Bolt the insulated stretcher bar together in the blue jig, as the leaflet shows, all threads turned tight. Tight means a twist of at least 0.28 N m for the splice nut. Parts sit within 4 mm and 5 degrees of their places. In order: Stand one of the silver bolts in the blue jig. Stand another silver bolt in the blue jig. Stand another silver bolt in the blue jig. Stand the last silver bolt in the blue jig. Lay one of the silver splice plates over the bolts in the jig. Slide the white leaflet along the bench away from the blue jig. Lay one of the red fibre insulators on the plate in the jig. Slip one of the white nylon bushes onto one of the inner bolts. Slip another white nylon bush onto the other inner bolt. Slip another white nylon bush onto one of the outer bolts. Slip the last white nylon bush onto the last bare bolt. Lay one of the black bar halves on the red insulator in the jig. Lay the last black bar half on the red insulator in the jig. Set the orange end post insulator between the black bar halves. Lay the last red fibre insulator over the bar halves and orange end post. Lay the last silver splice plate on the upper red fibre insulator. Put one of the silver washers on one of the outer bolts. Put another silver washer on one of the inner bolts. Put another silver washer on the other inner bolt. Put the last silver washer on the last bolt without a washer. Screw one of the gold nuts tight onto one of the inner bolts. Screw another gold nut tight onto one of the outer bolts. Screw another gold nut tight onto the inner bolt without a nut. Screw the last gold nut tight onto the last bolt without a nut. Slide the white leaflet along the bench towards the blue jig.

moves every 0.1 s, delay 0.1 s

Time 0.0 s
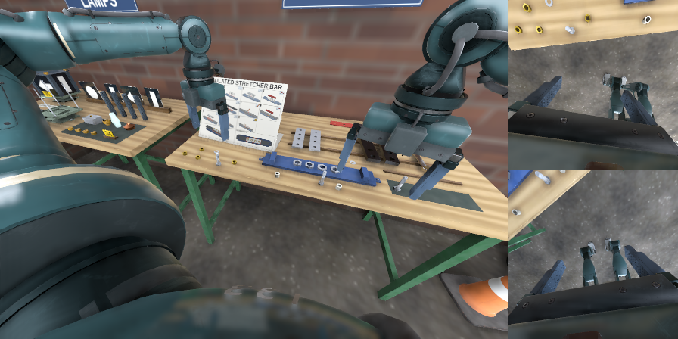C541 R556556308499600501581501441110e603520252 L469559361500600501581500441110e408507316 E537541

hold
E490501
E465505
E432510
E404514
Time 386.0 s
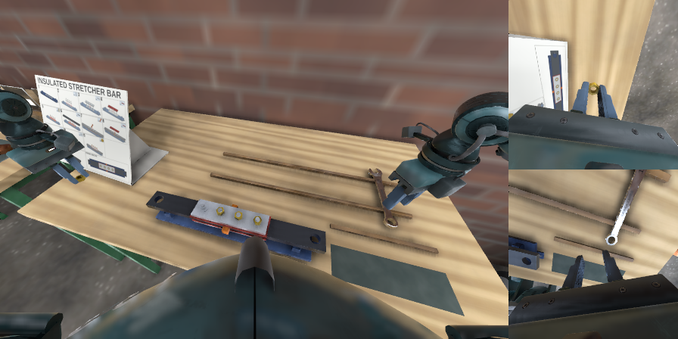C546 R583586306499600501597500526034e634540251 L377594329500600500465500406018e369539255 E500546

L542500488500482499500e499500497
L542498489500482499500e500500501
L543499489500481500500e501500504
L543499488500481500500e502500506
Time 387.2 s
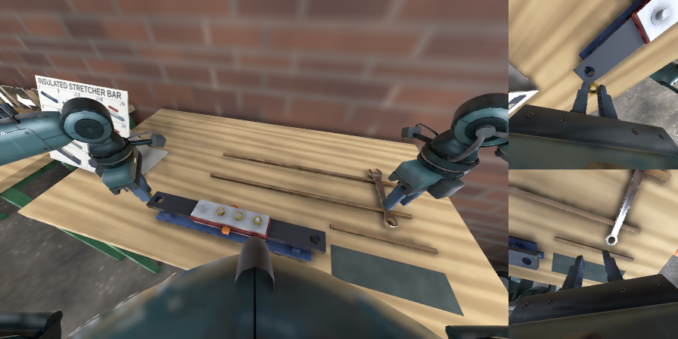C546 R583586306499600501597500526034e634540251 L433593314500600500545500410018e374538269 E500546

L542499488500482500500e516499529
L542499489500482499500e519499530
L542499489500482499500e522499531
L539499489500483500500e524496530
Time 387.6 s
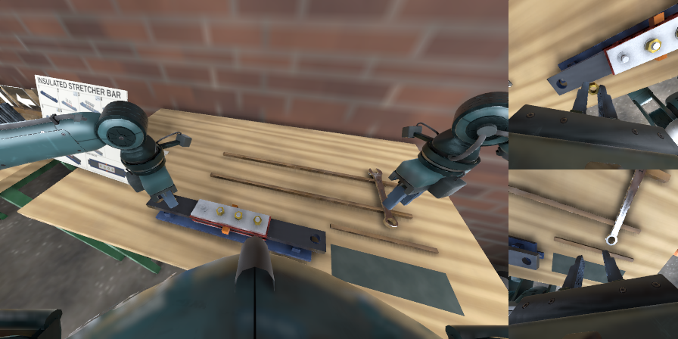C546 R583586306499600501597500526034e634540251 L452592310500600500566500425018e382537283 E500546

L532499491500485500500e522496525
L522499494500490499500e516499516
L512499497500495499500
hold
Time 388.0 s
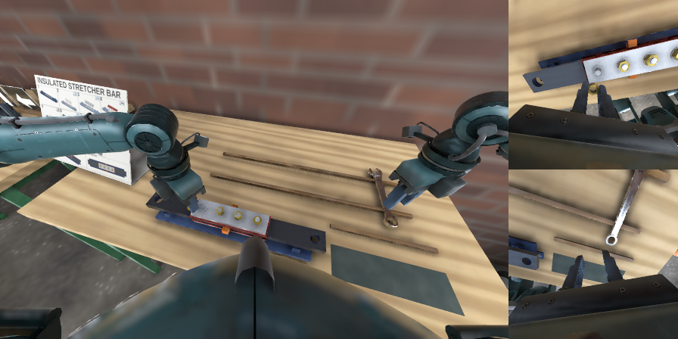C546 R583586306499600501597500526034e634540251 L462592307500600500578500437018e390537291 E500546

hold
hold
hold
Re500505501 L505504506
L510507511499500500500
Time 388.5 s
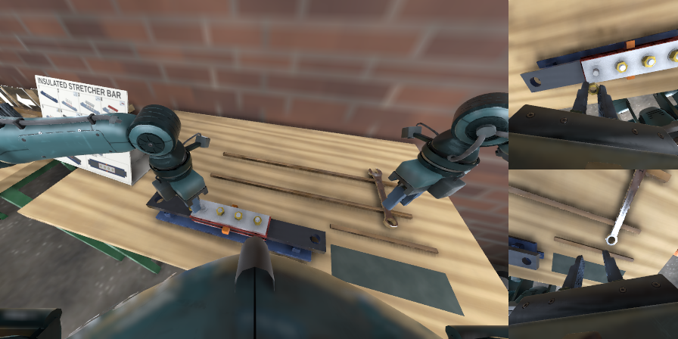C546 R583585306499600501597500526034e634540251 L463592308500600500578500437018e391537292 E500546

L509505511
L506503507
L503504502
L501505501
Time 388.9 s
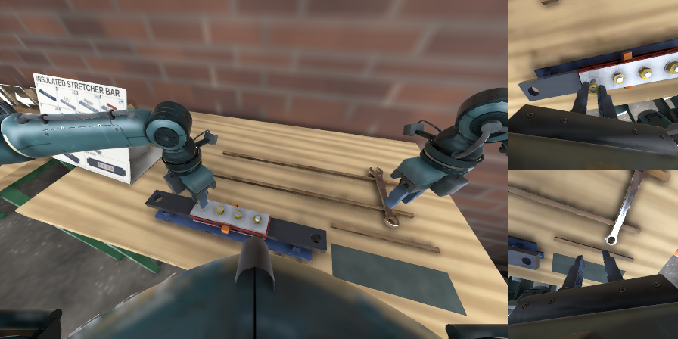C546 R583584306499600501597500526034e634540251 L466593311500600499578500437018e394537294 E500546

L500505500
L500505500
L500506500
L500506500
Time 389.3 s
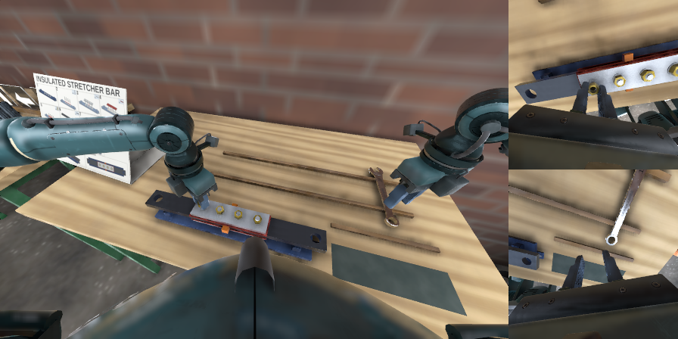C546 R583584306499600501597500526034e634540251 L466595311500600499578500437018e394539294 E500546

hold
hold
L500502500500522500500
L500502500500544500500
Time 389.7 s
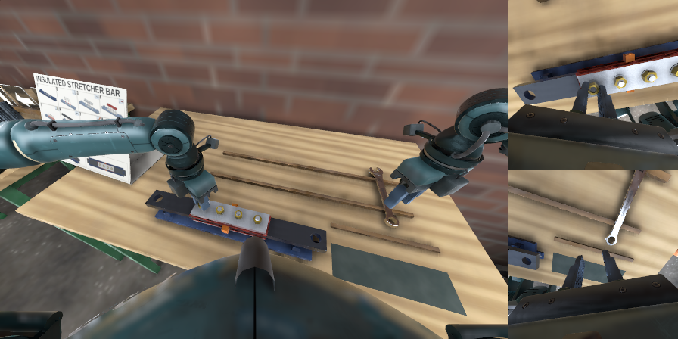C546 R583584306499600501597500526034e634540251 L466596311500600500569500428018e394539294 E500546

L500502500500553500500
L500502500500554500500e500498501
L500502500500555500500
L500502500500554500500
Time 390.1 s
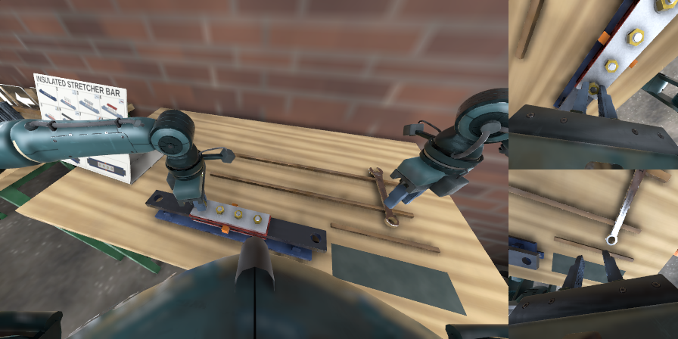C546 R583584306499600501597500526034e634540251 L466596311500600500497500400018e394539294 E500546

L500502500500555500500
L500502500500554500500
L500502500500554500500e499499500
L500502501500554500500
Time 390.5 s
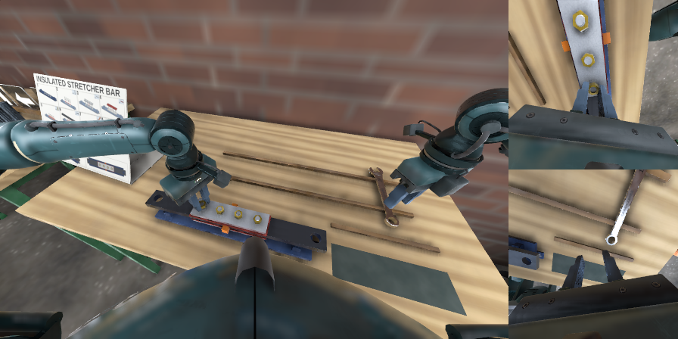C546 R583584306499600501597500526034e634540251 L466596311500600500419500441018e394539294 E500546

L500502501500553500500
L500502501500554500500
L500502500500555500500e499499500
L500502500501554500500
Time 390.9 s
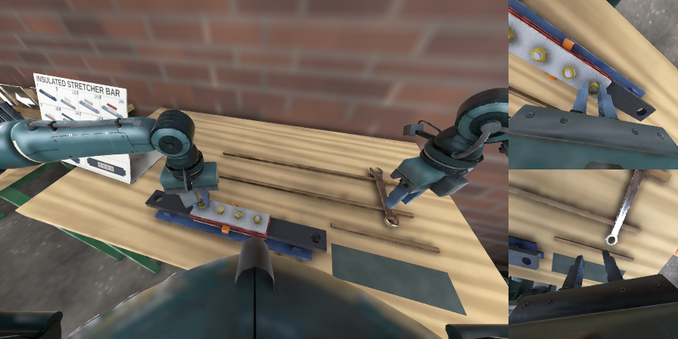C546 R583584306499600501597500526034e634540251 L466596311500600499400500507018e394539294 E500546

L500502501500554500500
L500502501500553500500
L500502501500554499500e499499500
L500502500500552499510
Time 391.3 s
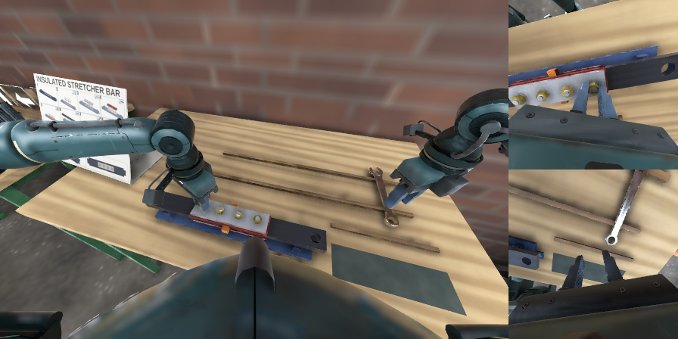C546 R583584306499600501597500526034e634540251 L466596311500600500436500577018e393539294 E500546

L500502500500532500500
hold
hold
L501499500500496499500
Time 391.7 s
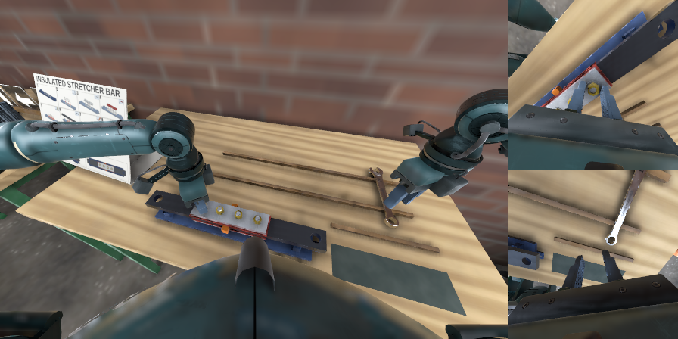C546 R583585306499600501597500526034e634540251 L466597311500600500460500592028e393539294 E500546

L500499501500478499500
L500500500500458500500
L500500500500448500500e501499501
L500500500500446500500
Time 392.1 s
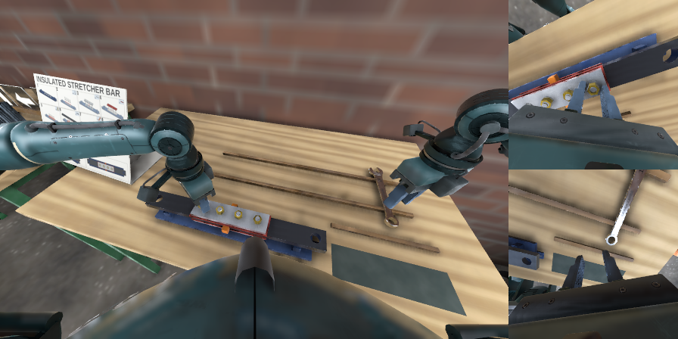C546 R583585306499600501597500526034e634540251 L466597311501600500414501551028e393539294 E500546

L500500500500446500500
L500500500500446500500e501499501
L500500500500446500500
L500500500500447500500
